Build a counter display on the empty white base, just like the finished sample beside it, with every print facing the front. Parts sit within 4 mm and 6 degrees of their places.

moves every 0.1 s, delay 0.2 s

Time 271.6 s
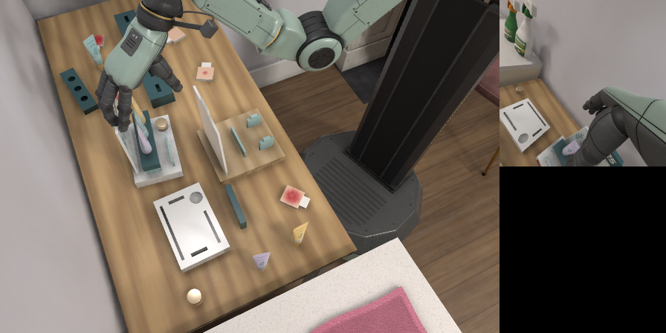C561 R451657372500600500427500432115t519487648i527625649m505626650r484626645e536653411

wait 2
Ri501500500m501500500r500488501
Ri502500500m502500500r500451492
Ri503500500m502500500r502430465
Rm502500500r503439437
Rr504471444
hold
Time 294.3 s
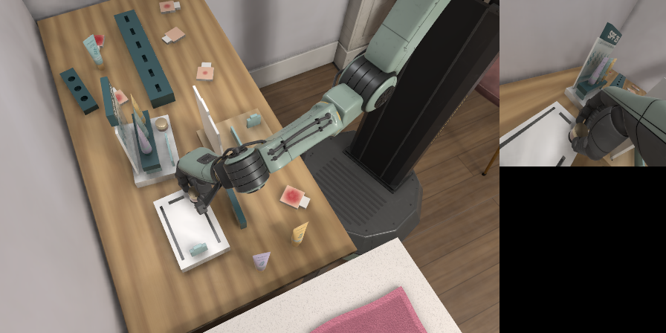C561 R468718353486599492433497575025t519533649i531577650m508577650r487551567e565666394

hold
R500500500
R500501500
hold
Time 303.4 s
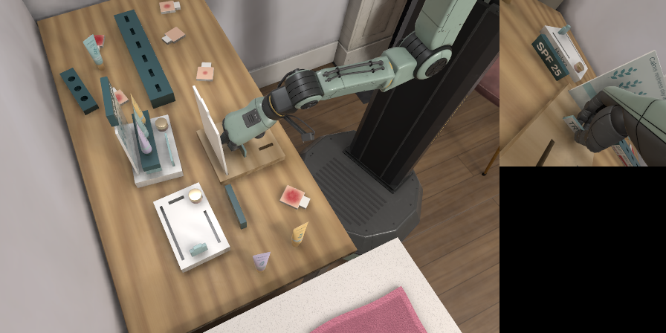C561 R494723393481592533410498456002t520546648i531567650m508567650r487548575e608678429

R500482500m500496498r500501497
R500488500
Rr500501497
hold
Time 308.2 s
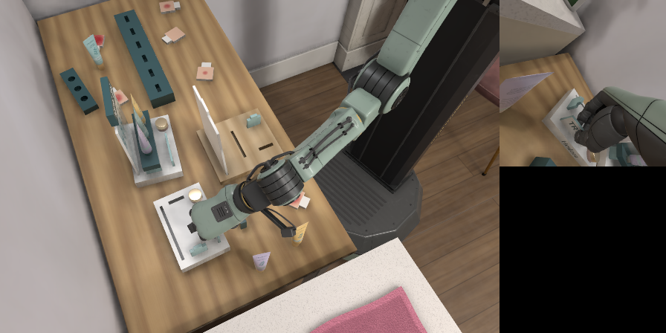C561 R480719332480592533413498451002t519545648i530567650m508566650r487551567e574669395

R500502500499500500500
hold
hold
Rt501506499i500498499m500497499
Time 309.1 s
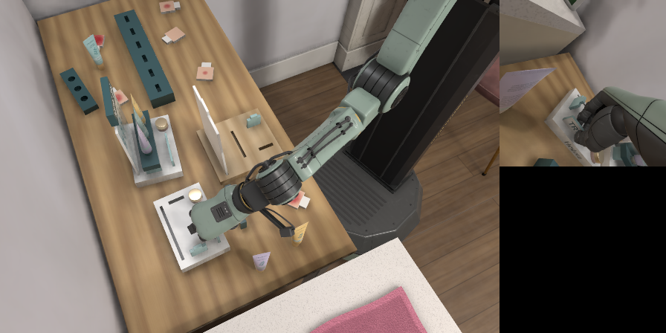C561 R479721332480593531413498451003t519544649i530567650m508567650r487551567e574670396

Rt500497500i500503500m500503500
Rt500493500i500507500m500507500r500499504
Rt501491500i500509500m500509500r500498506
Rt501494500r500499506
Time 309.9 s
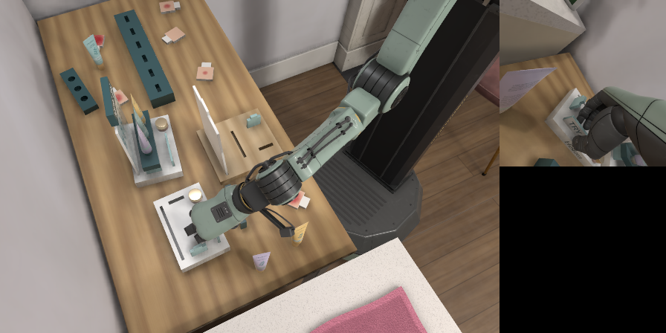C561 R480721332480593531413498451023t519535649i530577650m508577650r487549575e574670396

R500498500
R500491500r500500501
R501483501
R503479501499501499500
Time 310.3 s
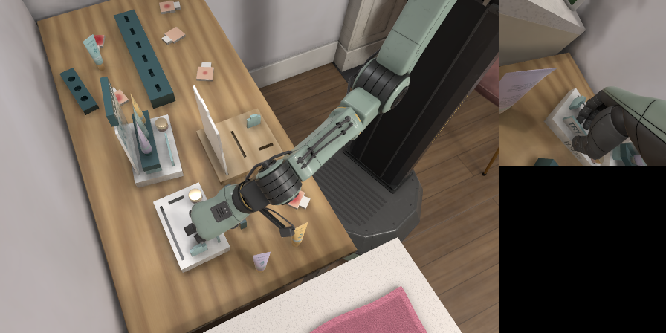C561 R480720332480593531413498451024t520535649i530578650m508578650r487548579e574670396

R508479503498502499500
R519478506495504499500
R531477509492506498500
R541474513490508498500
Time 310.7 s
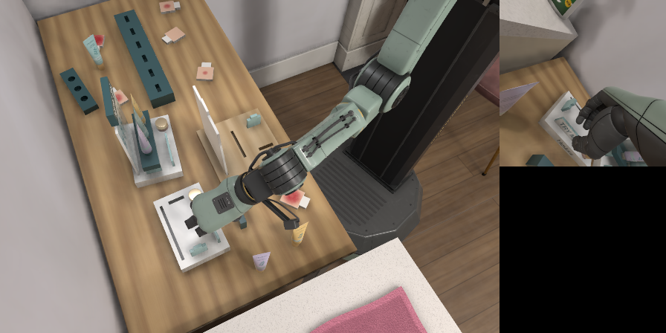C561 R482711333482594529412497453024t520535649i530578650m508578650r487548580e575670396

R547473515489510498500
R551473516488510497500
R553475516487510498500
R554479516487511499500
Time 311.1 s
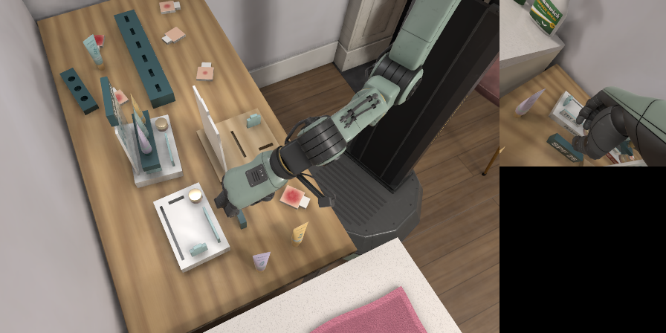C561 R501700338487598515406493465024t520535649i530578650m508578650r487548580e585675406

R553484516487511499500
R547493514488509499500
R538504512491507499500
R524514508494505499500
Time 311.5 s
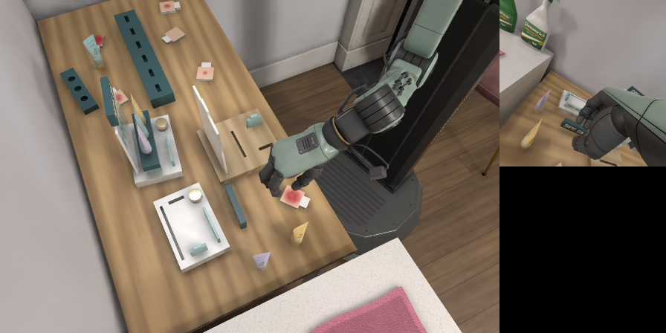C561 R525691345488599496402487482024t520535649i530578650m508578650r487548580e598678420

R511520503497503499500
R504515501
hold
R500500500500500500500
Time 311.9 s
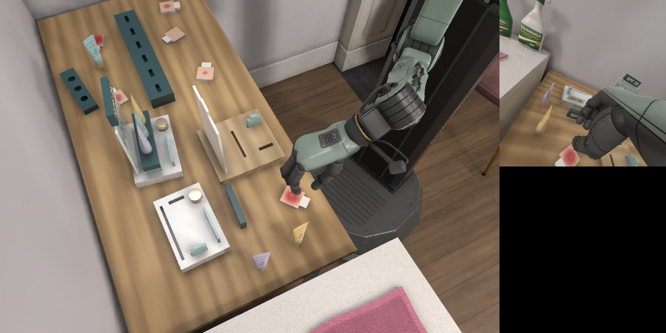C561 R533696347488599489401487489024t520535649i530578650m508578650r487548580e605678432

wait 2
B500500497
B500500490
B500500481
B500500473
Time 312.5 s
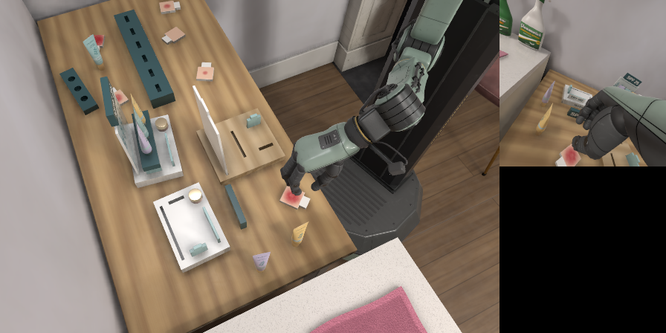C561 R534698347488599489401487490024t520535649i530578650m508578650r487548580e605678433

B500500466
B500500460
R499500501 B500500454
B500500449
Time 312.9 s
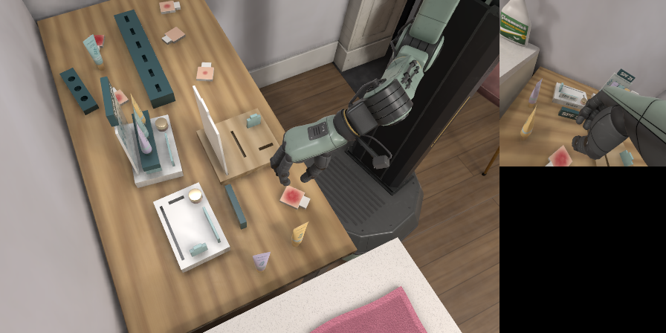C561 R527698354487599490401487498024t520535649i530578650m508578650r487548580e605678433

B500500444
B500500440
B500500437
B500500436
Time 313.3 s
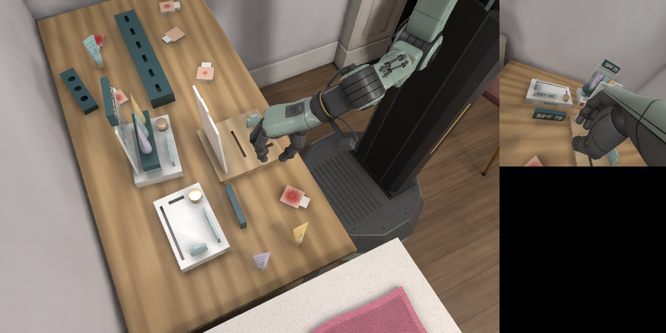C561 R514698369486599492402487513024t520535649i530578650m508578650r487548580e604678435

B500500434
B500500434
B500500435
B500500438
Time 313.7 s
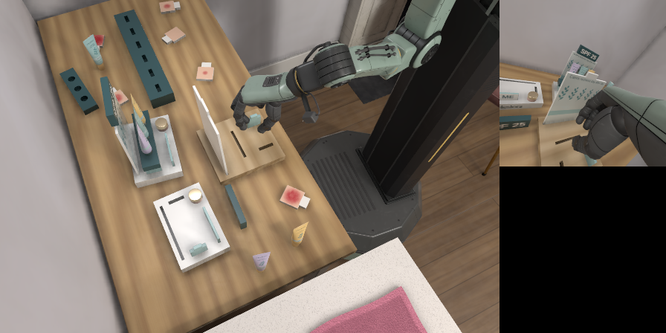C561 R504698388485599494405487530024t520535649i530578650m508578650r487548580e603678438

B500500440
B500500443
B500500448
B500500454
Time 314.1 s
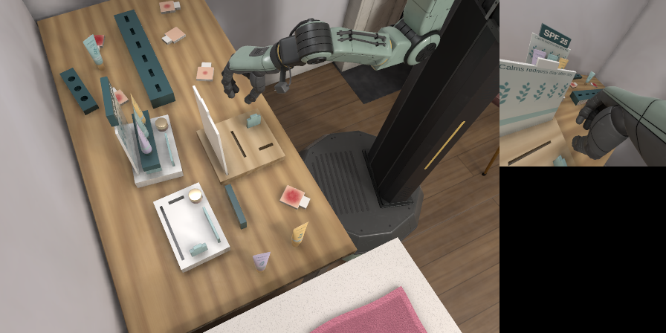C561 R495698414484599498414487550024t520535649i530578650m508578650r487548580e603678441

B500500460
B500500466
R500500499 B500500473
B500500480
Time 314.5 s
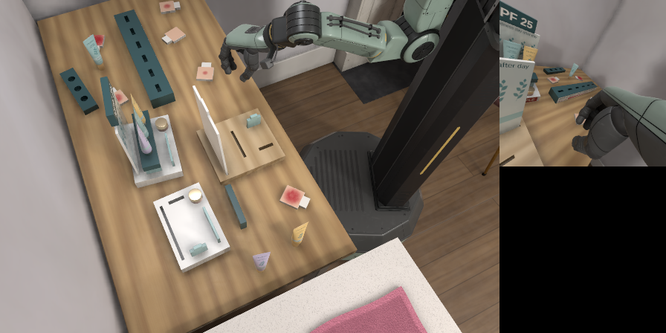C561 R493698432484599500422487562024t520535649i530578650m508578650r487548580e604678443

B500500488
R500500499 B501500496
B509500500
B522500501
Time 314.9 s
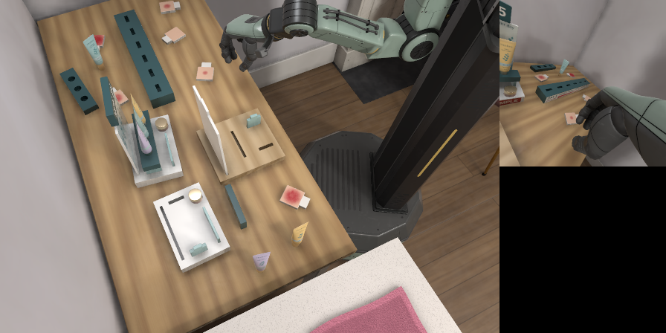C561 R493698440484599501427487567024t520535649i530578650m508578650r487548580e604678443

B534500501
B543500501
B549500501
B549500501
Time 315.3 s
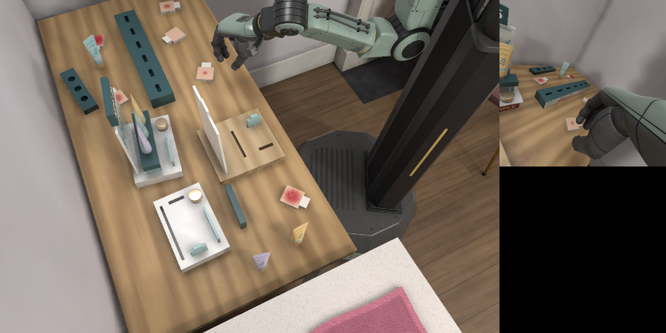C561 R485697441483599501427487567024t520535649i530578650m508578650r487548580e595678444

B543500501
B534500500
B522500500
hold
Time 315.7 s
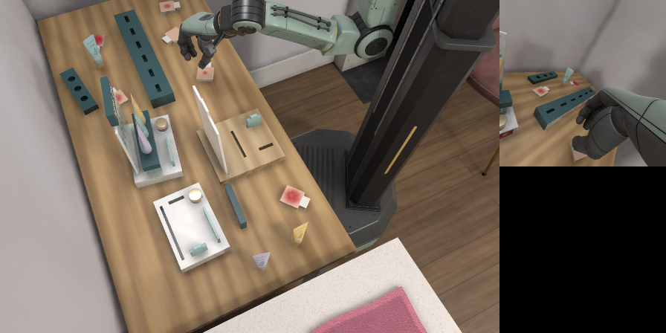C561 R465698442484599501426487567024t520535649i530578650m508578650r487548580e574678446

hold
hold
hold
hold
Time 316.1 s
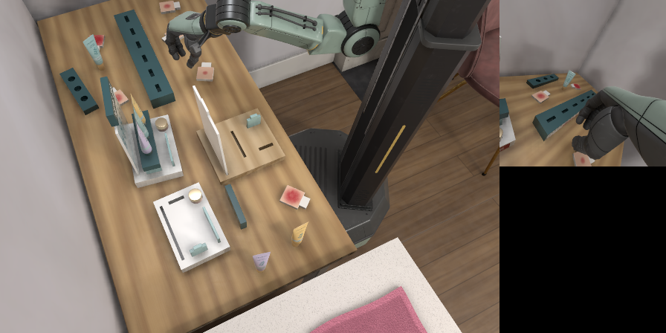C561 R457698443484599501426487567024t520535649i530578650m508578650r487548580e569678446

hold
hold
hold
R504495492
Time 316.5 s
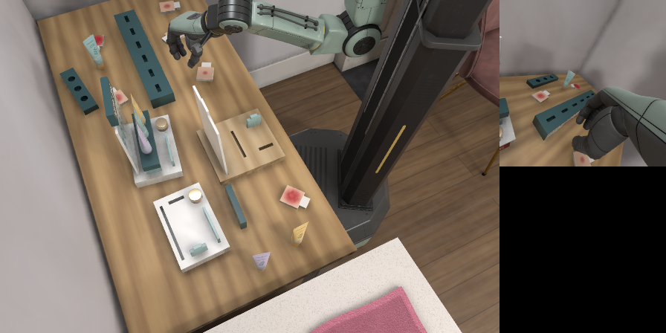C561 R457698443484599501426487567024t520535649i530578650m508578650r487548580e569678446

R508492482499501501500
R515493469497503502500
R522495459495504503500
R526498457494504503500
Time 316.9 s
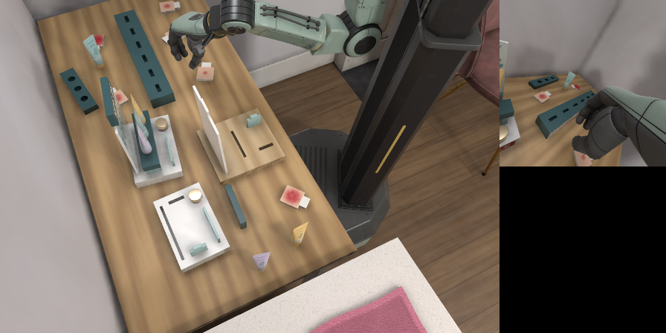C561 R459696439483599501427487567024t520535649i530578650m508578650r487548580e569678447

R527503459494505503500
R528506461493505504500
R530510465492506505500
R532512469492506505500
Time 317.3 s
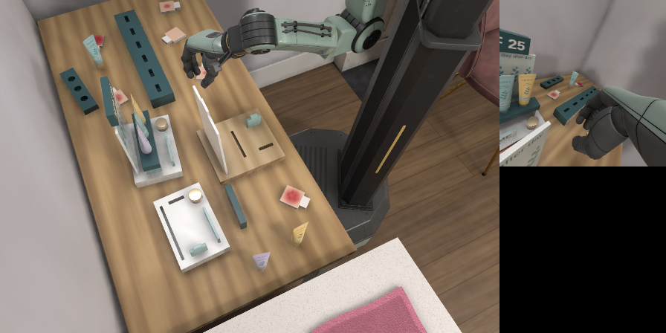C561 R470695421477597495433488573024t520535649i530578650m508578650r487548580e570678451

R533514475492506505500
R535516482492507506500
R535518488492508506500
R535519495492508507500
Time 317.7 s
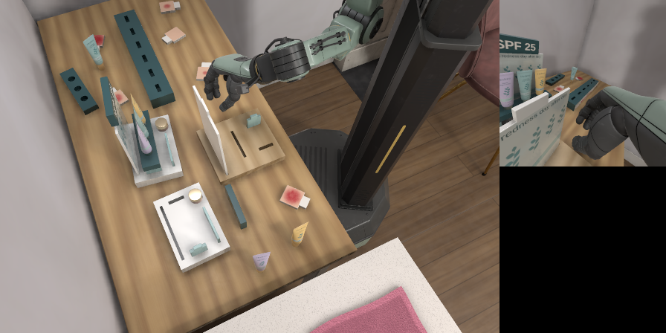C561 R482699408469594488440490579024t520535649i530578650m508578650r487548580e572677458

R536519506492508508500
R533518515493507507500
R523514517494505505500
R514510514496503502500
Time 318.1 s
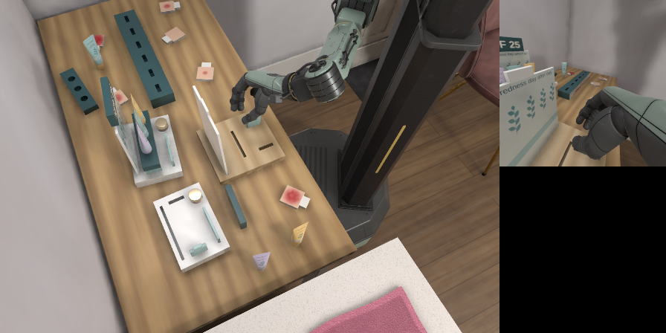C561 R499707405454587482453493588024t520535649i530578650m508578650r487548580e571675470

R506505508
hold
hold
R499508499501500500500
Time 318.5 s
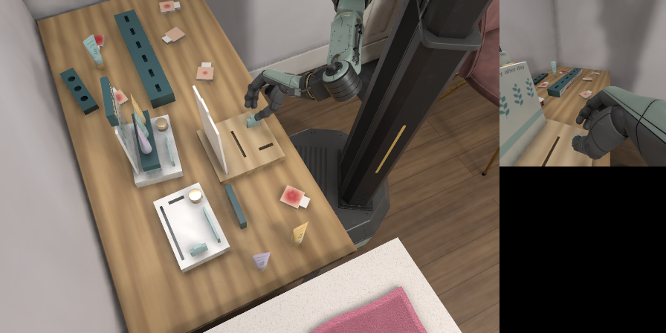C561 R505711410448583479458496591024t520535649i530578650m508578650r487548580e569672480

R499516499
R499519500
R500519500
R500517500
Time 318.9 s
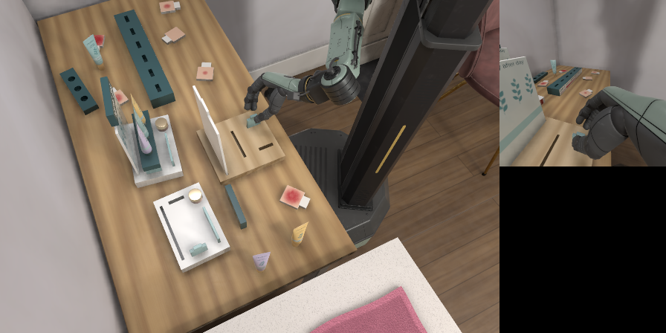C561 R505714410448583480458496591024t520535649i530578650m508578650r487548580e569672479

R500512500
R500506500
R500502500
hold
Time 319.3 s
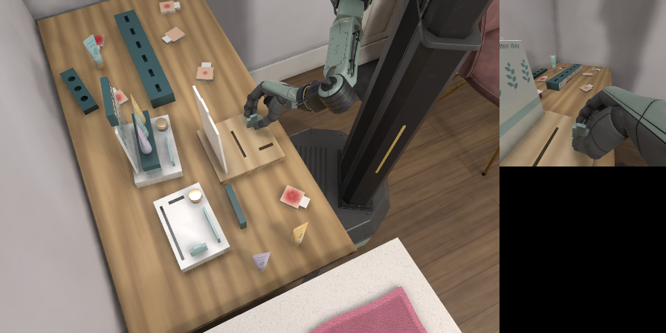C561 R505722410448583480458496590024t520535649i530578650m508578650r487548580e569672479

hold
Rt500504500i500496500m500496500
Rt500505500i500495500m500495500
Rt500505500i500495500m500495500
Rt500505500i500494500m500495500
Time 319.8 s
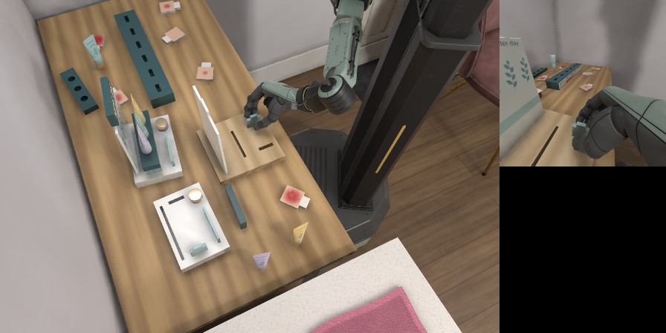C561 R505722410448583480458496590020t520536649i530576650m508576650r487548580e569672479

Rt500505500i500494500m500495500
Rt500505500i500494500m500495500
Rt500505500i500494500m500495500
Rt500501500i500498500m500499500
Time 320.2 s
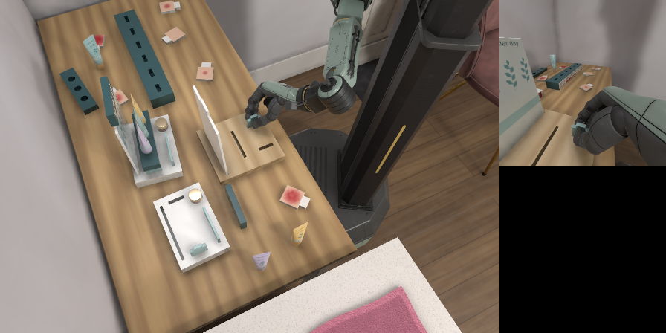C561 R505722410448583480458496590007t520543649i530569650m508569650r487548580e569672479

Rt500505498i500497498m500498498r500500499
Rt501510496i499496497m500496497r500500497
Rt501513495i499494497m500495497r500500496
Rt501511496
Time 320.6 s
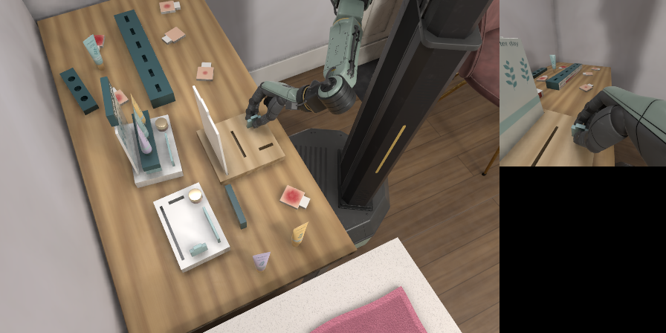C561 R505722410448583480458496590005t520543649i531567651m508568650r487548580e569672479

R500496500r500500497
R500490500t501510497r500500497
R501485500r500500497
R501483500r500501497
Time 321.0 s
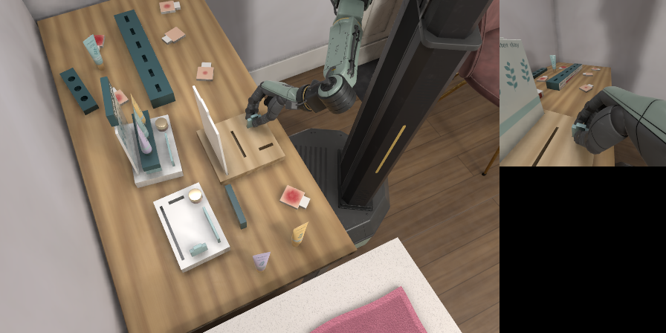C561 R505721410448583480458496590004t520545648i531567650m508568649r487549575e569672479

R500486500r500501497
hold
Rr500501497
hold
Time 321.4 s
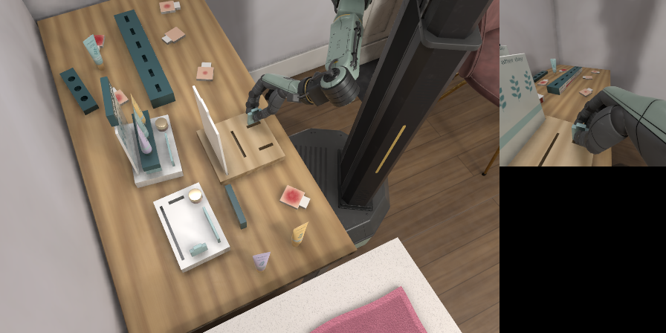C561 R505715410449583480458496590004t520544648i531567650m508568649r487549571e569672479

hold
R499488500r500501498
R496475501
R490463502
R484453502
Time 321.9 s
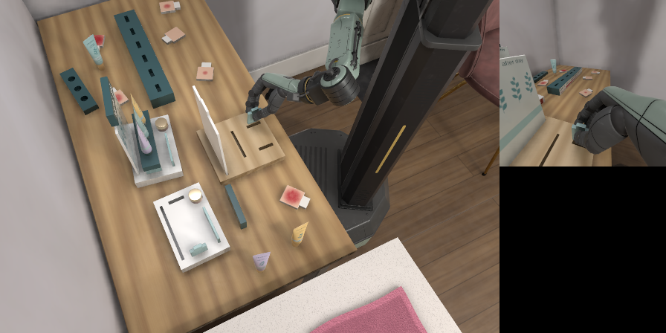C561 R505713410448583480458496590004t520544648i531567650m508568649r487551568e569672479

R477449502
R470448503
R464450502
R460453501
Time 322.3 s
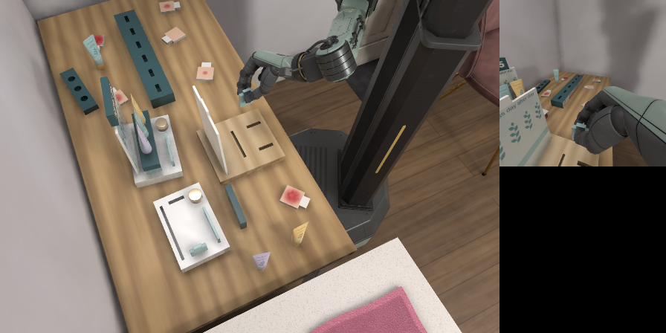C561 R498693411449584479457496590004t520544648i531567650m508568649r487551567e573674474

R455457499
R451461497
R448467492
R446473487
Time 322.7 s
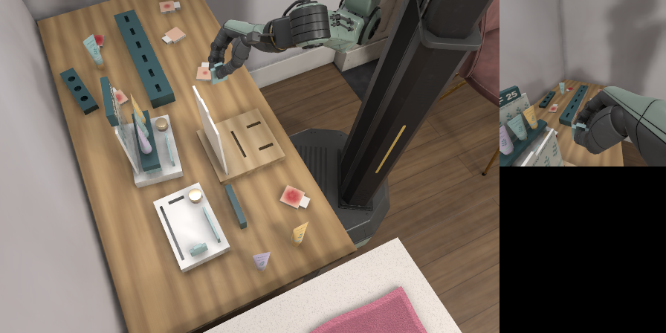C561 R481672411449584479457497590004t520544648i531567650m508568649r487551567e568678453

R445481481499500502500
R446488473
R453497463499500502500
R463506453498500502500
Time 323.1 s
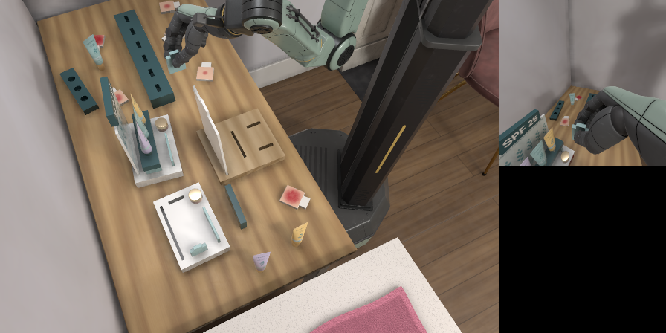C561 R458660406449583479457497590004t520544648i531567650m508568649r487551567e549677433

R479514446497500502500
R494519442497499502500
R508524444497499502500
R517528447497499501500
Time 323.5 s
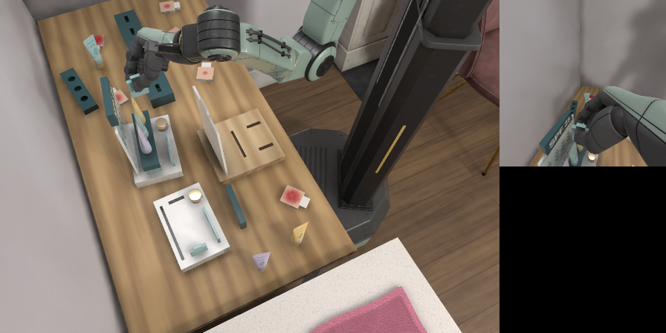C561 R441662387447582477458498591004t520544648i531567650m508568649r487551567e536672420

R523535453497499501500
R524541459497500501500
R522549468
R519553476498499500500
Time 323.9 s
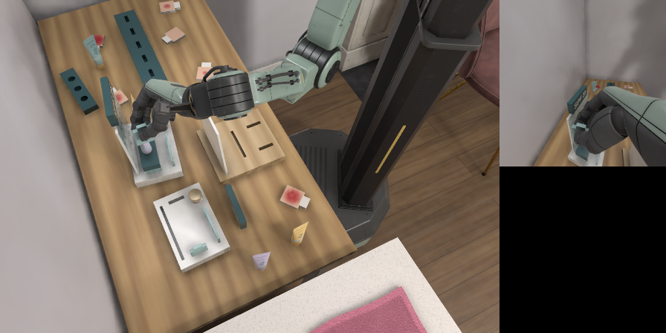C561 R447674364446580474457500590004t520544648i531567650m508568649r487551567e540671414

R514554484
R509551491t502511497
R506544496
R503534498
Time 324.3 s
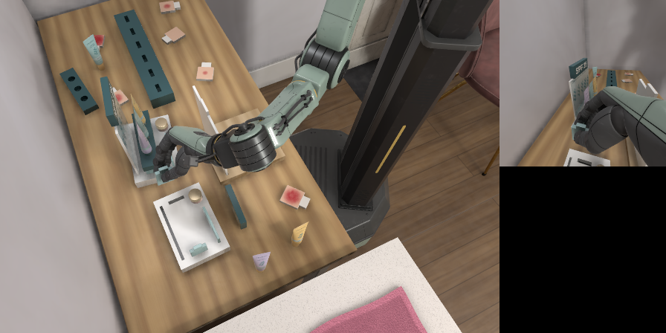C561 R455696353445579472457502590004t520544648i531567650m508568649r487551567e545672415

R501525499
R501517500
R501509500
hold
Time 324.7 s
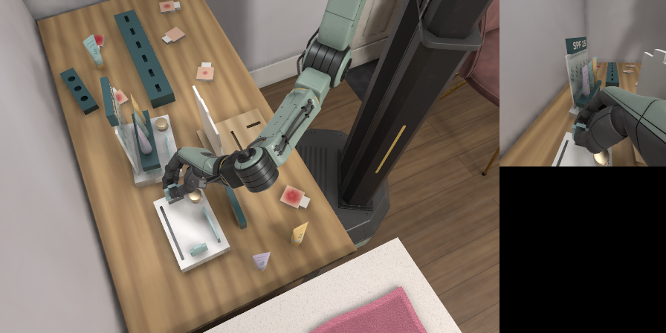C561 R457713351445579472457502590003t520545648i531567650m508568649r487551567e546673416

hold
hold
R500500501500499500500
R500501502500498501500
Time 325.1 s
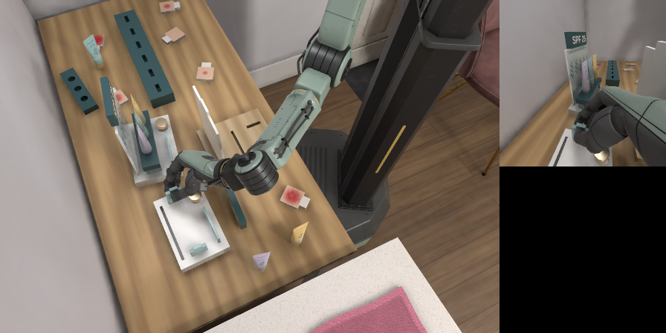C561 R457715351445579472457502590003t520545648i531567650m508568649r487551567e546673416

R500502502
R500502500
hold
R500501500
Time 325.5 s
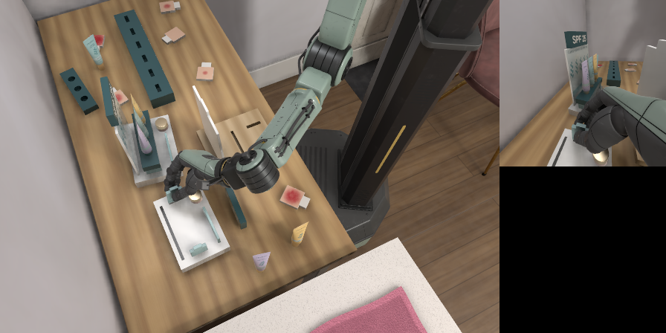C561 R457715352445578471455502589003t520545648i531567650m508568649r487551567e547674417

R500501501
R500501501
R500501500
R501501499
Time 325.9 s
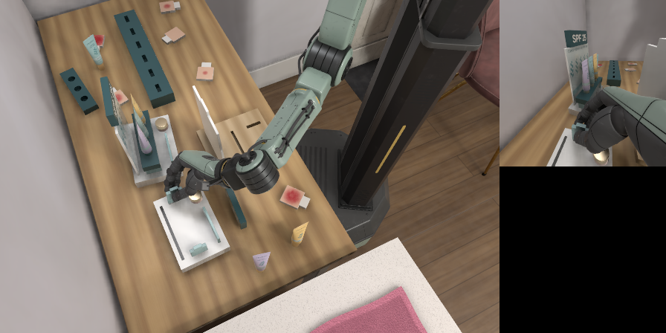C561 R457716352445578471455502589003t520545648i531567650m508568649r487551567e547674417

hold
R501501501500500499500
R500501501501500497500
R498501500502500495500
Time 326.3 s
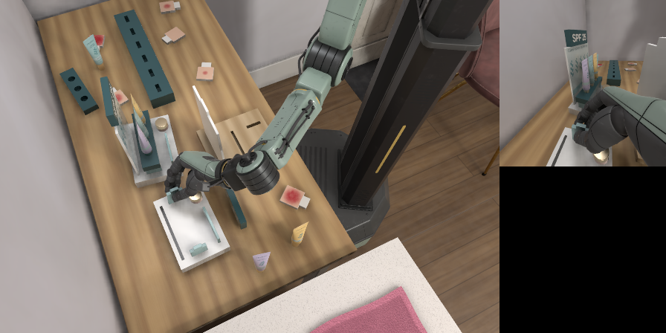C561 R457716351445578471455502589003t520545648i531567650m508568649r487551567e547674417

R497501498503500495500
R497502499503500495500
hold
R499500500
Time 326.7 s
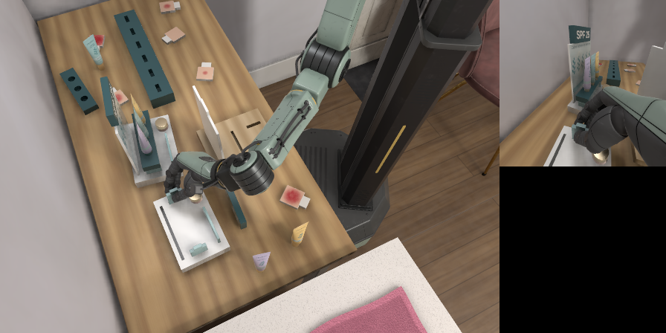C561 R457717351451583473455502589003t520545648i531567650m508568649r487551567e545673415

hold
hold
R501504500
R501508500
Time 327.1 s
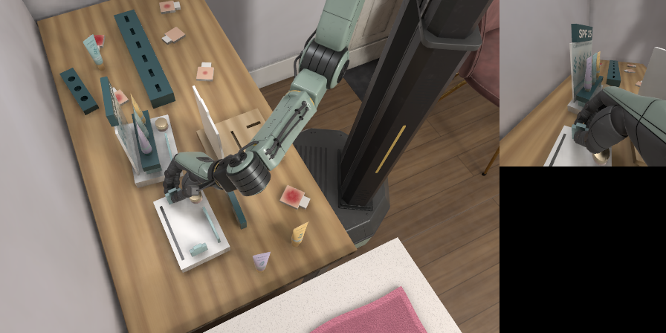C561 R456718351452584474455502590003t520545648i531567650m508568649r487551567e544672414

R500509500501500501500
R500508500
R500505500
hold
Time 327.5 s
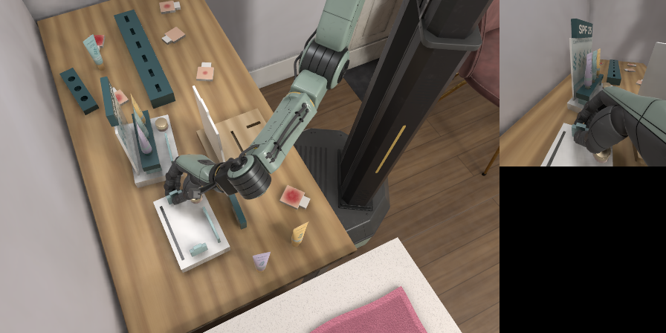C561 R456721351451584475455501590003t520545648i531567650m508568649r487551567e544672414

hold
Rt501506498i499497499m500498499
Rt500501500i500499500m500500501
Rt500499500i500501500m500501500
hold
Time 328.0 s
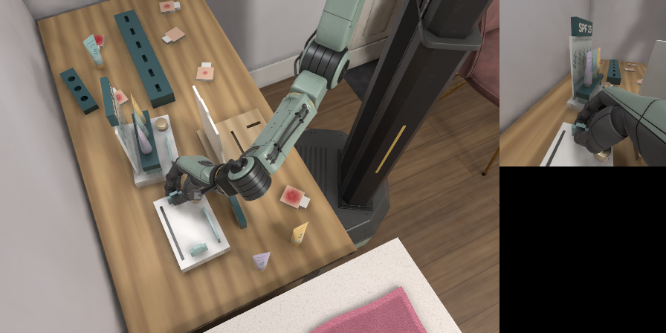C561 R456721351451583475455501590004t520544648i531567650m509567649r487551567e544672414

R500501500t500499500i500501500m500502500
Ri500502500m500502500
Rt500495500i500505500m500507501r500500501
Rt500490500i500509500m500512501r500498506
